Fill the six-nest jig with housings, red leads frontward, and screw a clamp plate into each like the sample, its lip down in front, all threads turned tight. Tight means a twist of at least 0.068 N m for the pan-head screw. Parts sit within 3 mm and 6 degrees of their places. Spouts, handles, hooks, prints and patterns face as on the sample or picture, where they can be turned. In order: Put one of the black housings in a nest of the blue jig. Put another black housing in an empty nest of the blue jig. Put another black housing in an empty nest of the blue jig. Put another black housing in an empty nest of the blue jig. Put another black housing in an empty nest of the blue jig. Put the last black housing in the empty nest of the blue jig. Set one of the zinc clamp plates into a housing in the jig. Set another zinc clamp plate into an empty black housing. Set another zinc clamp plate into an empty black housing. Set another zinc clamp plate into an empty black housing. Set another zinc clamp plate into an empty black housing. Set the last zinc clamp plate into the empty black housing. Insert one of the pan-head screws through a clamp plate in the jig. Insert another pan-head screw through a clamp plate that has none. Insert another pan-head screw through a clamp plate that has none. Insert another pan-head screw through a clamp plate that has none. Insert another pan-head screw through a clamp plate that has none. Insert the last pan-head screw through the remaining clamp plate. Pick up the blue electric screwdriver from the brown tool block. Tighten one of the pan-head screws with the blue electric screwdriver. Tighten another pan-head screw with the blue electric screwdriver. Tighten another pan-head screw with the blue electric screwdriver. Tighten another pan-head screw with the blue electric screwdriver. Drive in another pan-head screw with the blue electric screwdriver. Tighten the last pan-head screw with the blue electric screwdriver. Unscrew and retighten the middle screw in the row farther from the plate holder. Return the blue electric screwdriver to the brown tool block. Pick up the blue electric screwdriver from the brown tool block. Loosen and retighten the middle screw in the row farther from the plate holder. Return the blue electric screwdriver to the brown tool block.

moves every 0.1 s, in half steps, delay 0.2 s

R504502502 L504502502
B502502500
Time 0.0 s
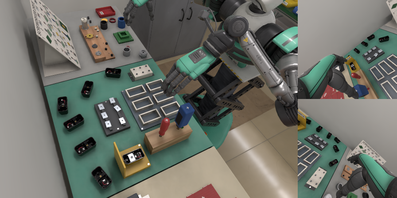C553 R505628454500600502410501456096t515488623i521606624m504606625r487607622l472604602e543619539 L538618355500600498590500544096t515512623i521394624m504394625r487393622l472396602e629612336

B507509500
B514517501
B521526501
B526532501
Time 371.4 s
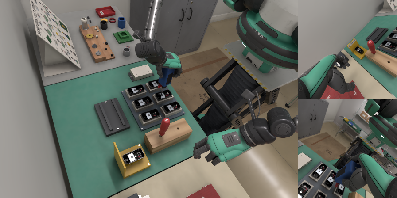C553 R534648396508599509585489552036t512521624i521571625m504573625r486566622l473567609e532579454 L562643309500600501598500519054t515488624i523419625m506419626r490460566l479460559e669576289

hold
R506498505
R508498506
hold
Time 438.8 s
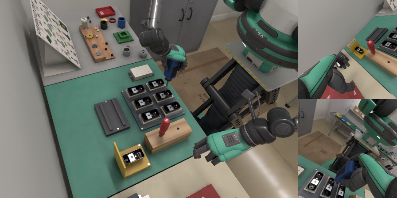C553 R540644403510599508591488539036t512521624i522571626m504573626r486565621l473567609e532575465 L562643309500600501598500519054t515488624i523419625m506419626r490460566l479460559e669575289

hold
hold
R503500504
Rt503541484i499476492m501484494
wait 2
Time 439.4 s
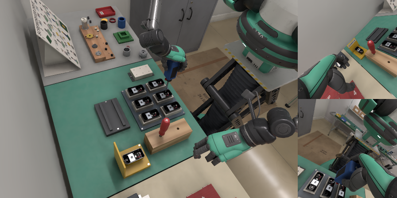C553 R540645404510599508592488538036t512521624i522571626m504573626r486565621l473567609e532576465 L562643309500600501598500519054t515488624i523419625m506419626r490460566l479460559e669575289

hold
hold
Rt507541484i497478493r501497500
hold
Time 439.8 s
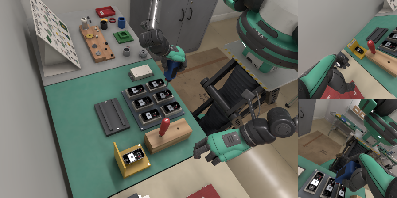C553 R540645404510599508592488538036t510521624i524570625m505573625r486566621l473567609e532576465 L562643309500600501598500519054t515488624i523419625m506419626r490460566l479460559e669575289

hold
R502500501r500499500
R500504500
R500508500
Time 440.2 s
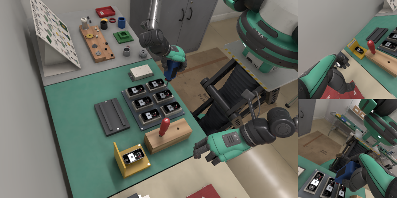C553 R540645404510599508592488538036t510521624i522571625m505573625r487566622l473567609e532576465 L562643309500600501598500519054t515488624i523419625m506419626r490460566l479460559e669575289

R502510501
R504510502
R504508502t508541484r501500500
R502506501
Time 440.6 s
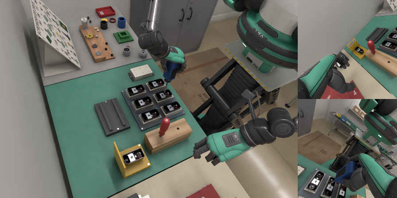C553 R540647403510599508592488538036t510521624i522571625m505573625r486566622l473567609e532577464 L562643309500600501598500519054t515488624i523419625m506419626r490460566l479460559e669575289

hold
R499500502
Rr500499499
R500500500
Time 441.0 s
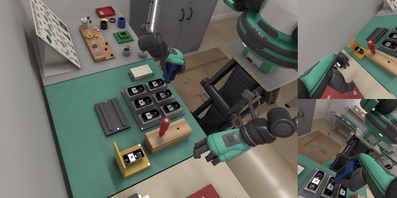C553 R539648403510599508592488538036t511521624i522571625m505573625r487566622l473567609e532578464 L562643309500600501598500519054t515488624i523419625m506419626r490460566l479460559e669575289

R500500500
R500498500r501496499
R500498500
hold
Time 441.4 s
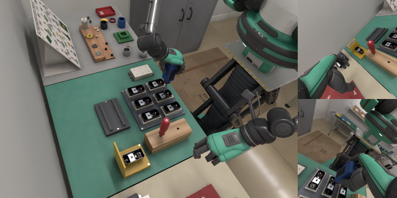C553 R539648403510599508592488538036t512521624i522571625m505573625r486566622l473567609e532578464 L562643309500600501598500519054t515488624i523419625m506419626r490460566l479460559e669575289

Rr501499500
R504500502499500502500
hold
hold
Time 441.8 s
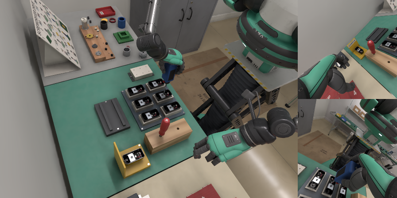C553 R538648403510599508592487538036t512521624i522571625m505573625r487565622l473567609e532578463 L562643309500600501598500519054t515488624i523419625m506419626r490460566l479460559e669575289

R503498504
Re499498479
hold
hold
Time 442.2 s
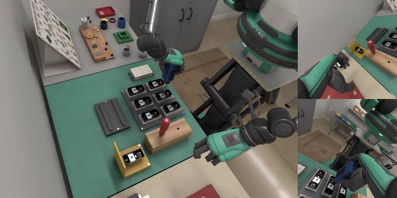C553 R538648403510599508592488538036t512521624i522571625m505573625r487565622l473567609e532578463 L562643309500600501598500519054t515488624i523419625m506419626r490460566l479460559e669575289

hold
hold
R501500503
R500500504
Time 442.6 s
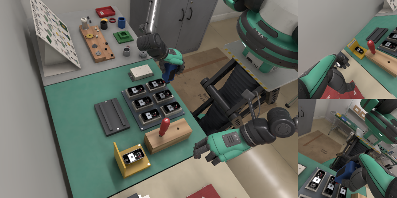C553 R538648403510599508592488538036t512521624i522571625m505573625r487565622l473567609e532577463 L562643309500600501598500519054t515488624i523419625m506419626r490460566l479460559e669575289

R499498506
R499498506
hold
R500500504
